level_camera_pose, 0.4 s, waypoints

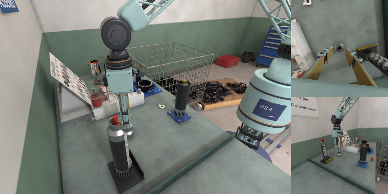R -86 404 448, 2 100 1, 12 0 -99, 57. Base. Camera 508, 0 55 83, 100 1 0
R479601362502600501512500401057 B500500500

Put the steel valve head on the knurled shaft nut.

R479611362500600500512500401057
